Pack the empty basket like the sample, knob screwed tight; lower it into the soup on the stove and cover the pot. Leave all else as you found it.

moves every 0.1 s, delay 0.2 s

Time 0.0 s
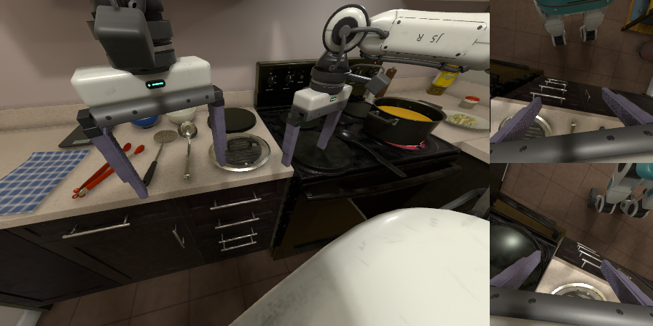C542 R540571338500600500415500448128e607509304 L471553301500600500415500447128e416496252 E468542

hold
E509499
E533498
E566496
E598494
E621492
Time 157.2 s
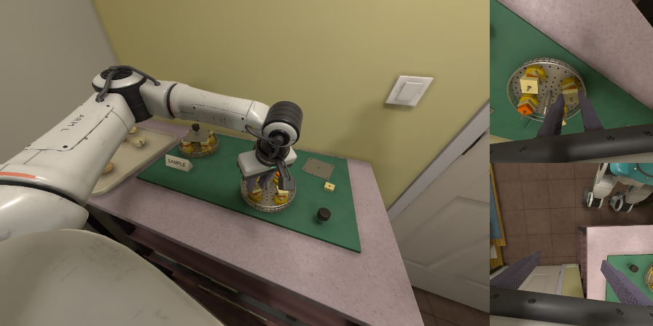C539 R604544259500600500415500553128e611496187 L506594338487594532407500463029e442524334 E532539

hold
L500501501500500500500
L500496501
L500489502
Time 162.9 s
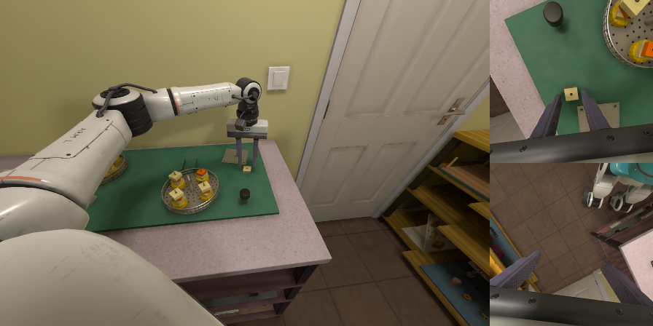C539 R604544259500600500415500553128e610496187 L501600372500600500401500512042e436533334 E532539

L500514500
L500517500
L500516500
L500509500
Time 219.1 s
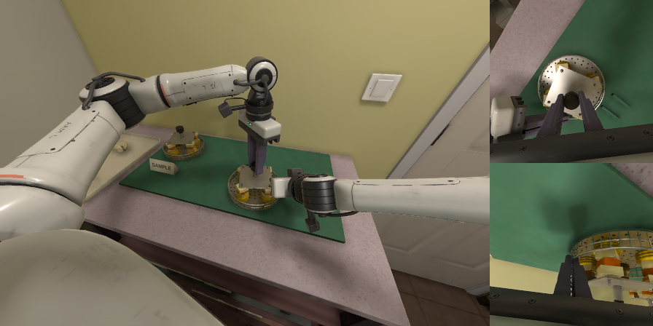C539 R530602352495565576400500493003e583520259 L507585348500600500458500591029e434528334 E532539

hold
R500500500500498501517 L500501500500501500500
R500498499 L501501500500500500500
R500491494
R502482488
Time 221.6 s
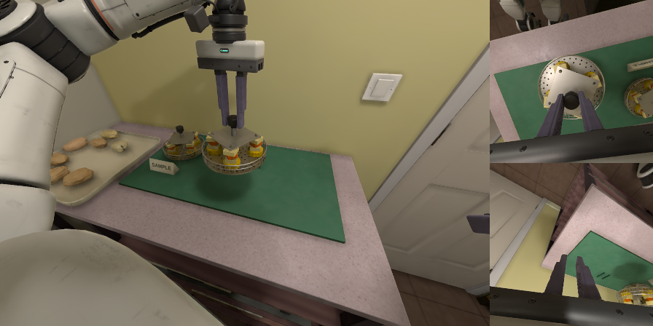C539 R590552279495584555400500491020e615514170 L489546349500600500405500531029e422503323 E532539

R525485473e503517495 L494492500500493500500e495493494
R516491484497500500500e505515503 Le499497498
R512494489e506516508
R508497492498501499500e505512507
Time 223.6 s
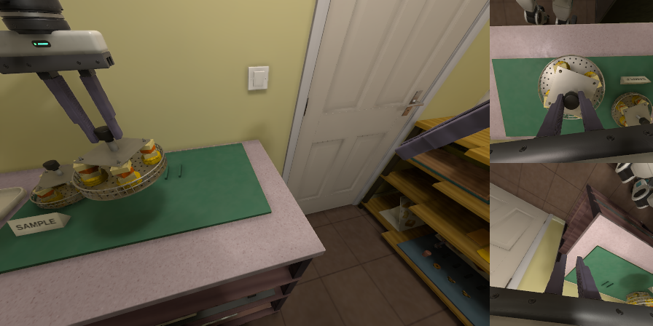C539 R571543313472588539419500441020e632524239 L425544326500600500407500464029e384501268 E500539

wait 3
B500500496
B500500491
B500500485
B500500480
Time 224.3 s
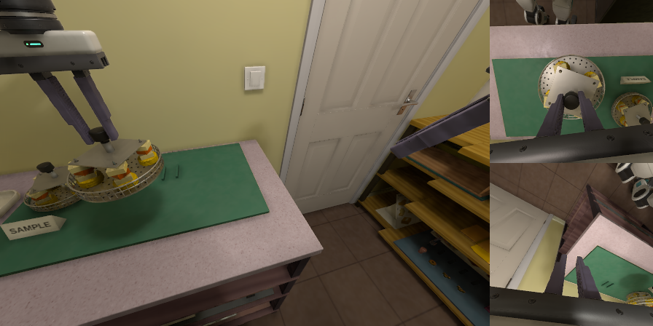C539 R571543314472588538419500441020e632524240 L425544325500600500407500463029e384501268 E500539

R501500499 B500500474
B500500468
B500500463
R501500499 B500500458
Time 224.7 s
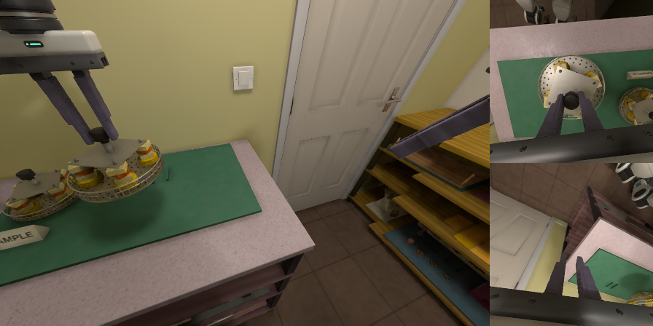C539 R571543314472588539419500441020e632525238 L425544325500600500407500463029e385501269 E500539

R501500499 B500500453
L502496499 B500500448
B500500443
R501500499 B500500439
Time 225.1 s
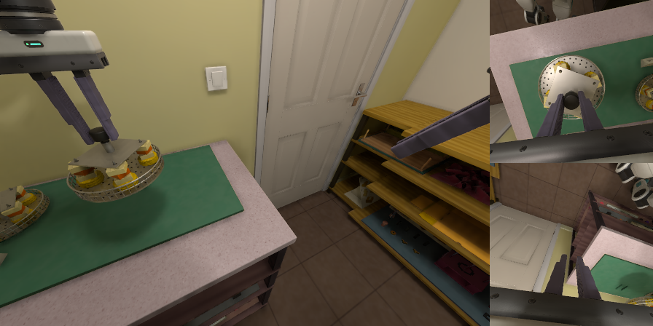C539 R571543314472588539419500441020e633525237 L425544325500600500407500463029e385501270 E500539

B500500436
B500500432
B500500429
L501497500 B500500426
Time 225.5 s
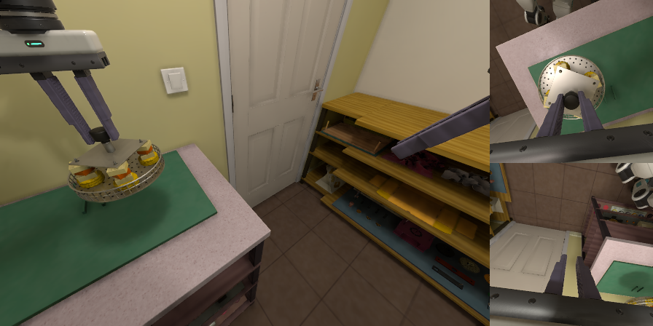C539 R571543313472588539419500441020e633525236 L425544325500600500407500464029e385501271 E500539

B500500423
B500500421
R501500499 B500500419
B500500418
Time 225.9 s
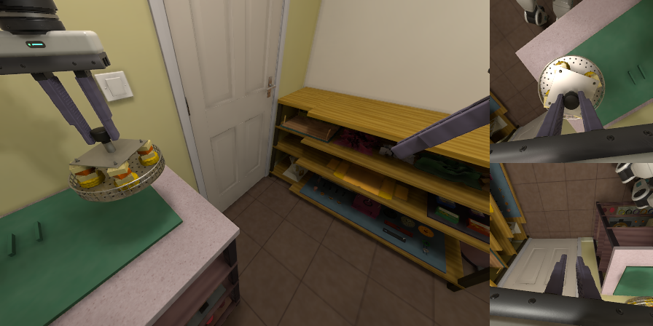C539 R571543313472588539419500441020e633525235 L425544326500600500407500463029e386501271 E500539

B500500417
B500500417
B500500416
B500500416
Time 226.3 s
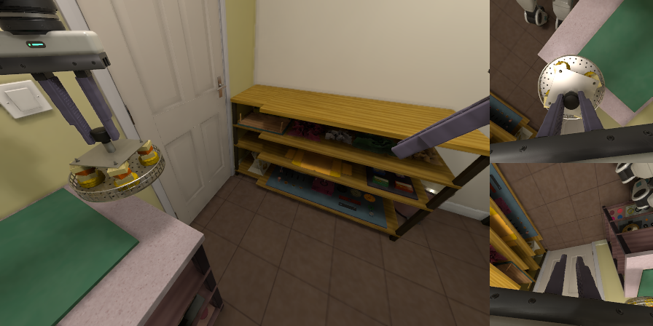C539 R571543313472588539419500441020e633525235 L425544326500600500407500463029e386501271 E500539

B500500417
B500500419
B500500420
B500500422
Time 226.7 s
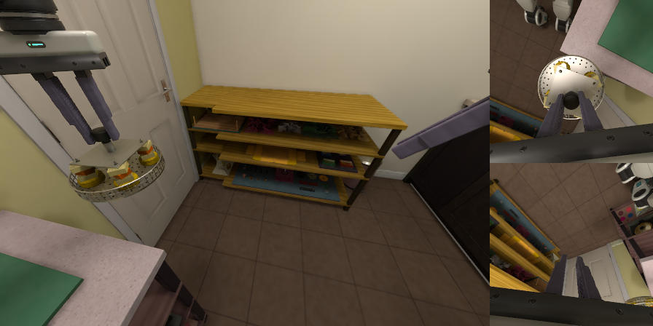C539 R571543313472588539419500441020e633525235 L425544326500600500407500464029e386501271 E500539

B500500424
B500500426
L500496499 B500500429
B500500433
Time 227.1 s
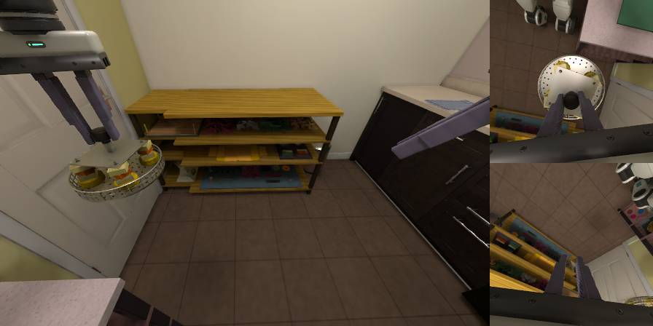C539 R571543313472588539419500441020e633525236 L425544326500600500407500464029e386501271 E500539

B500500437
B500500441
B500500445
B500500449
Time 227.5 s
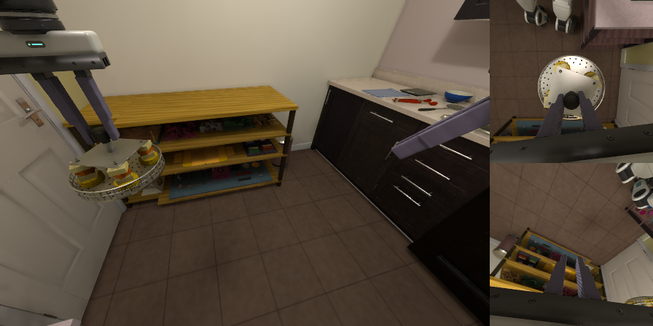C539 R571543313472588539420500441020e633525237 L425544326500600500407500464029e385501270 E500539

L500496499 B500500454
B500500459
R499500500 B500500464
B500500470
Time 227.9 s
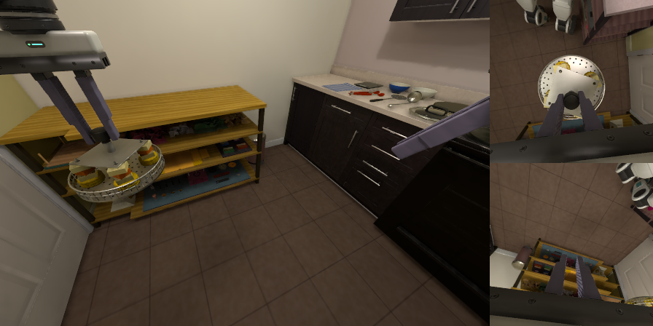C539 R571543313472588539420500441020e632525238 L425544325500600500407500464029e385501269 E500539

B500500476
L499497499 B500500481
B500500486
R500499500 L499496498 B500500492
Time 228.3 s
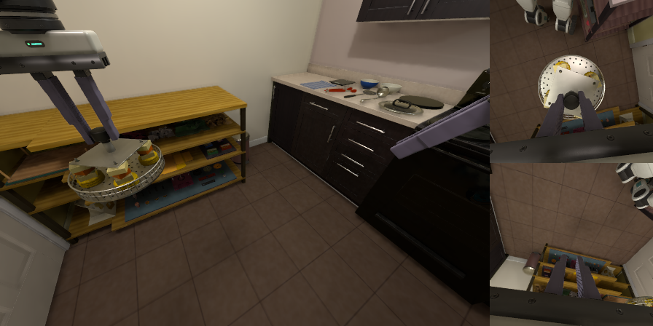C539 R571543314472588539420500441020e632525240 L425544325500600500407500463029e384501268 E500539

B501500497
L500496499 B505500496
R500500499 B512500490
B519500484
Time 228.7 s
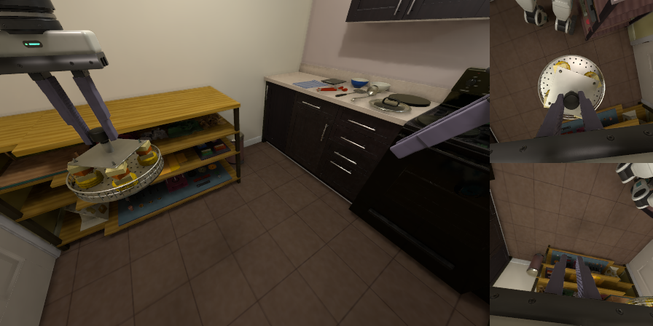C539 R571543314472588539420500441020e632525240 L425544325500600500407500464029e384501268 E500539

B526499478
L501497501 B532499472
B538499467
R502501500 L502497501 B544499462
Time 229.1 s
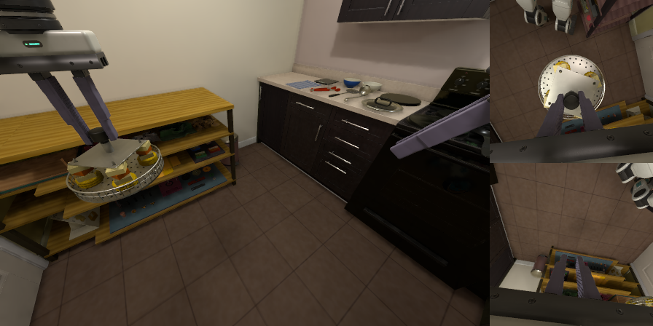C539 R571543314472588539419500441020e632525241 L425544325500600500407500463029e384501271 E500539

B549498457
B554497453
B558497450
B561497446
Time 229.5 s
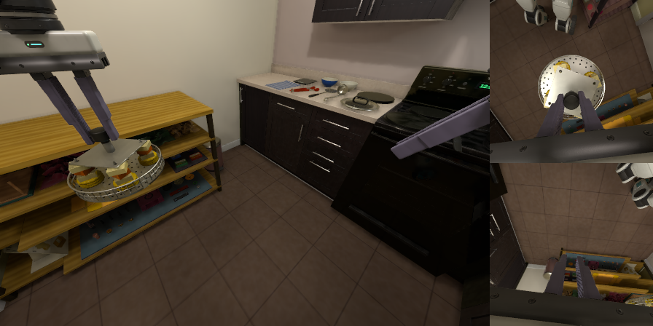C539 R571543314472588539419500441020e633525241 L425544325500600500407500463029e385501273 E500539

B564497443
B567497442
B569496440
B571496439
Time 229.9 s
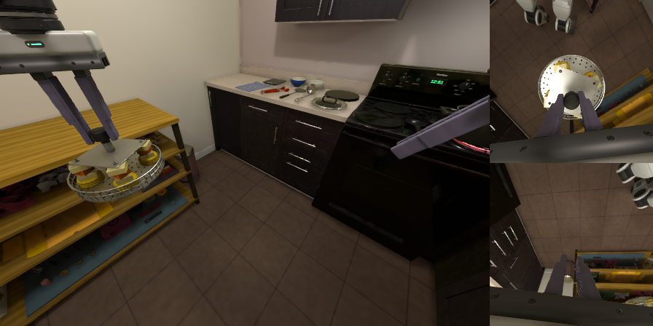C539 R571543314472588539419500441020e633525241 L425544326500600500407500463029e385501274 E500539

B571496438
R501500499 B570496439
B569496440
B568496441
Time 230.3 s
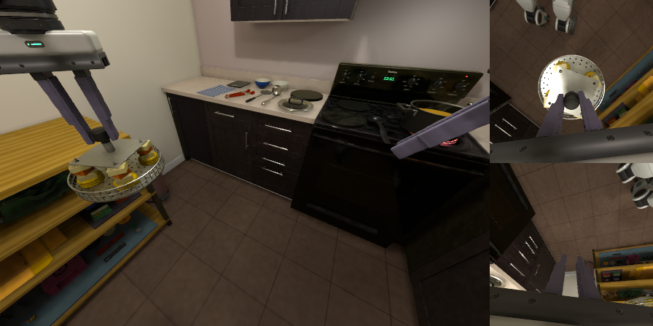C539 R571543314472588539419500441020e633525240 L425544325500600500407500464029e385501274 E500539

B566496442
B563497445
B560497448
B556497452
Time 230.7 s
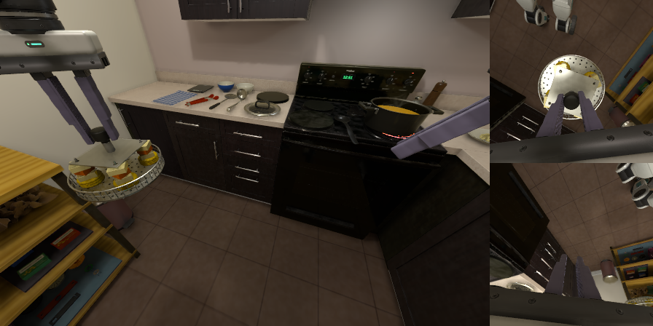C539 R571543313472588539419500441020e633525240 L425544325500600500407500464029e385501273 E500539

B551498456
B545499460
B540499464
B534499470
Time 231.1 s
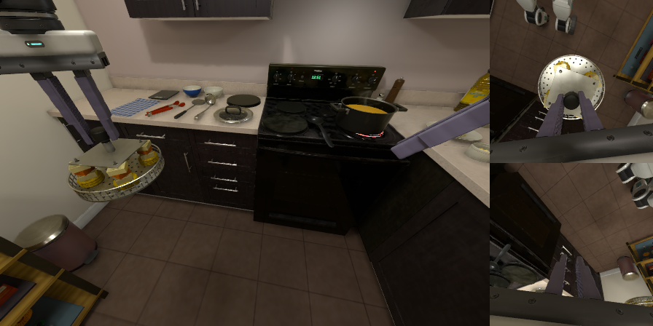C539 R571543313472588538420500441020e632525240 L425544325500600499407500464029e385501271 E500539

B528499476
R500499499 L500496498 B522499481
B515500487
R499499499 L499496497 B508500493
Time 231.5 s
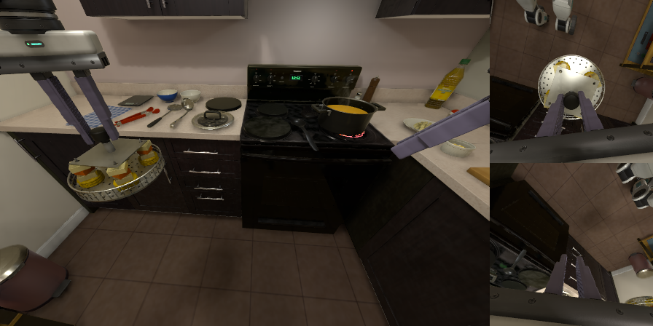C539 R571543313472588538420500441020e632525240 L425544325500600500407500463029e384501269 E500539

L499496497
hold
R501500499
hold
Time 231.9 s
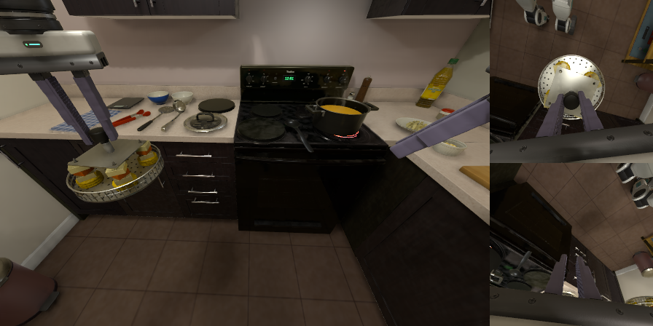C539 R571543314472588538420500441020e632524240 L425544325500600500407500464029e383501267 E500539

hold
hold
hold
B501500499
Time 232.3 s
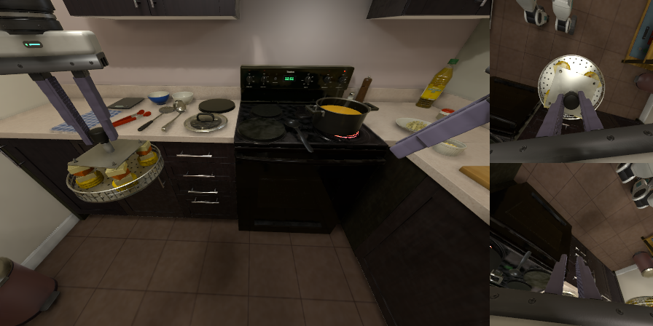C539 R571543314472588538420500441020e632525240 L425544325500600500407500463029e383501267 E500539

B506500494
B514500487
B522500480
B529499474
L501497501 B535499468
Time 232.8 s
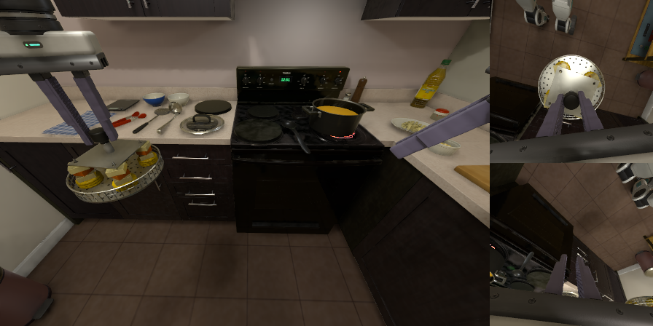C539 R571543314472588539419500441020e632525240 L425544325500600500407500463029e383501268 E500539

B541499462
B547498456
R501501500 B553497451
R502501500 B558497446
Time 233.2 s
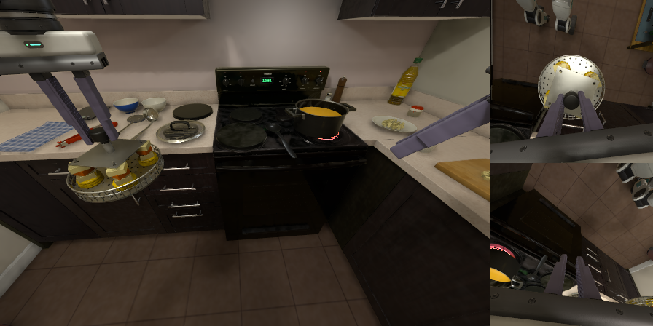C539 R571543314472588539419500441020e632525240 L425544325500600500407500463029e384501268 E500539

L502496500 B561497443
B564496440
R501500499 B567496437
L502496500 B569496435
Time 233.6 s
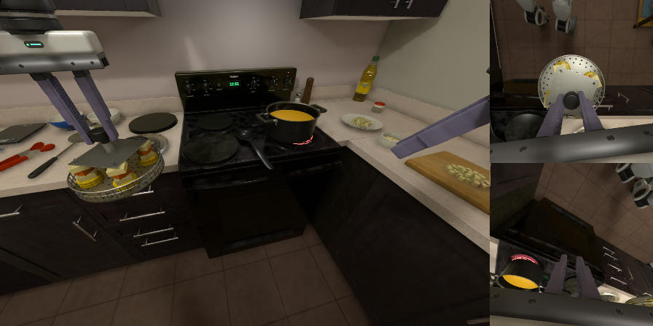C539 R571543314472588539419500441020e632525240 L425544325500600500407500463029e384501268 E500539

B570496435
B570496435
B569496435
B568496437
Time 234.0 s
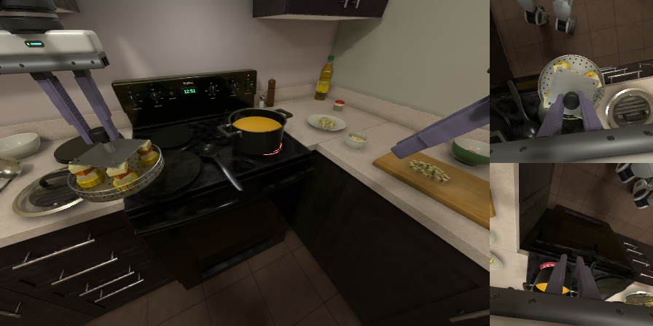C539 R571543314472588539419500441020e632525240 L425544325500600500407500463029e384501268 E500539

B566496439
B563496442
B559497445
B554497449
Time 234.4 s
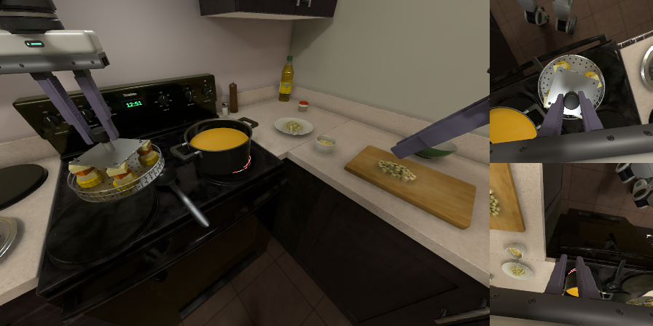C539 R571543314472588539419500441020e632525240 L425544325500600500407500463029e384501267 E500539

B549498453
L500496498 B544499459
B538499465
B531499471
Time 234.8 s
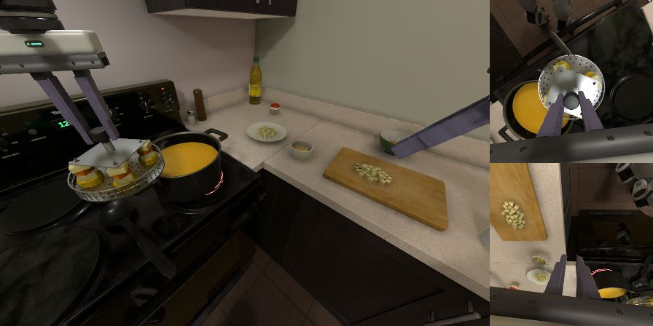C539 R571543314472588538420500441020e632525240 L425544325500600500407500464029e384501267 E500539

R500499499 B524499477
B517500484
L499496497 B510500491
hold
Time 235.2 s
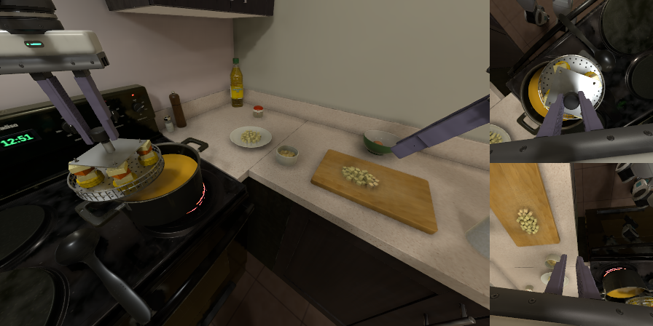C539 R571543314472588538420500441020e632525240 L425544325500600500407500463029e383501267 E500539

hold
hold
R500500499
hold
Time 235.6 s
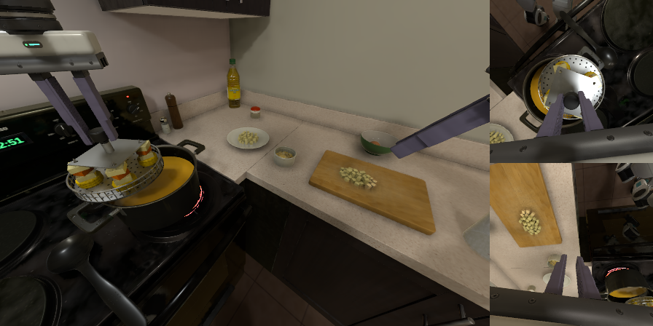C539 R571543314472588538420500441020e632525240 L424544325500600500407500464029e383501268 E500539

hold
hold
L504497504
L508498510
L514499519
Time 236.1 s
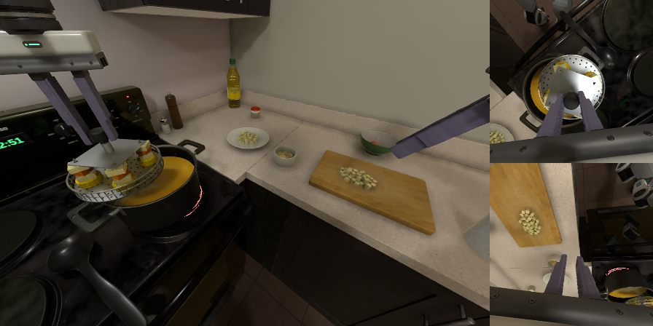C539 R571543314472588539420500441020e632525240 L425544325500600500407500463029e384501268 E500539

L518499524
L516499521
L510499513
L504497505
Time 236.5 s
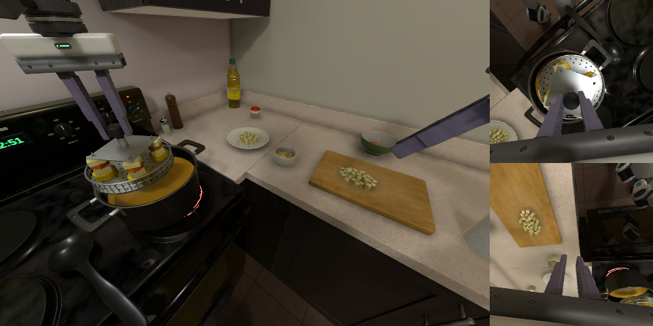C539 R571543314472588539419500441020e632525240 L431545334500600499407500464029e392500275 E500539

hold
hold
hold
hold
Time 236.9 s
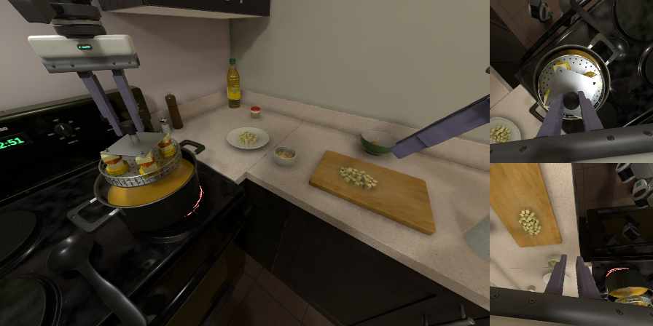C539 R571543314472588538420500441020e632525240 L433545336500600500407500463029e393500276 E500539

hold
L500496498
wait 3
L500504500
L499512501
L499517501
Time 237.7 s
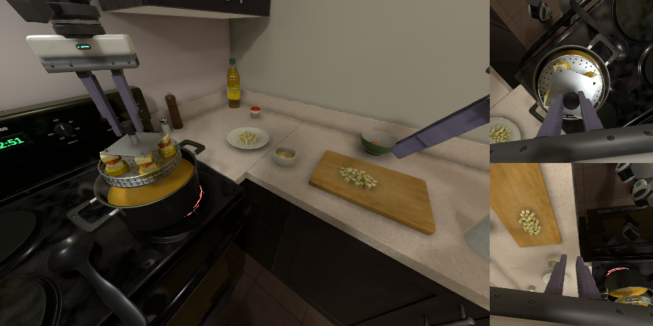C539 R571543314472588538419500441020e632525240 L432545336500600500407500464029e392500276 E500539

L499518500
L501519499e495506499
L501519499e495505498
L501518499e496506500
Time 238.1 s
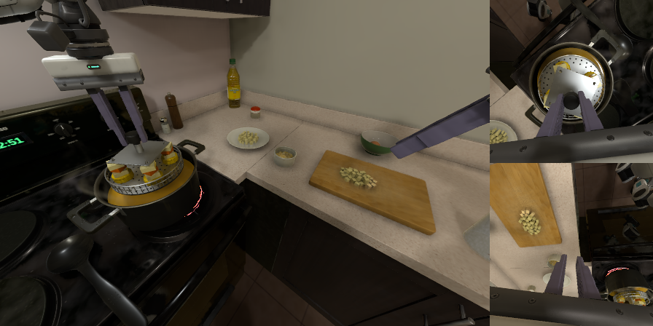C539 R571543314472588538420500441020e632525240 L432555337500600500407500463029e390504276 E500539

L500519499e496507501
L500519499e496508501
L500519499e496508501
L500519499e497507501
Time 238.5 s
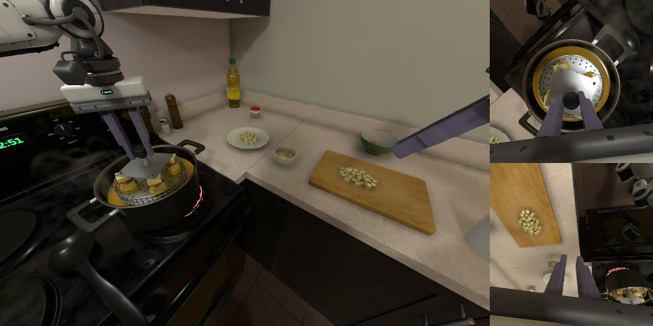C539 R571543314472588538420500441020e632525240 L432565337500600500407500463029e387507277 E500539

L500519500e498507502
L500518499e498507502
L500516499e498505501
L500511499e499504501
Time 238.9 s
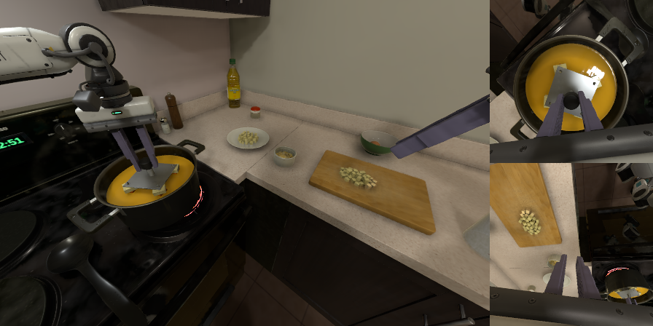C539 R571543314472588539420500441020e632525240 L432573337500600500407500463029e386510277 E500539

L501507499e500503501
L501503500e500502501
Le500499500
hold
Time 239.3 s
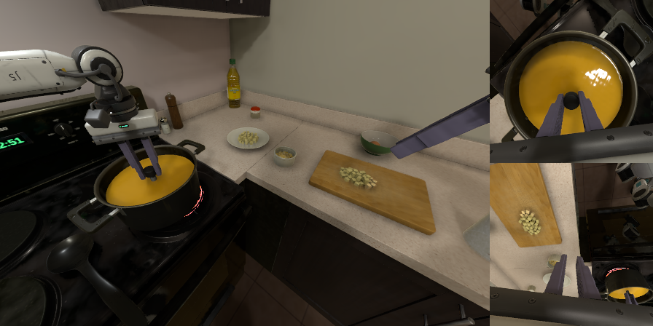C539 R571543314472588538419500441020e632524240 L432580337500600500407500463029e386513278 E500539

hold
L500500499500500500512
hold
hold
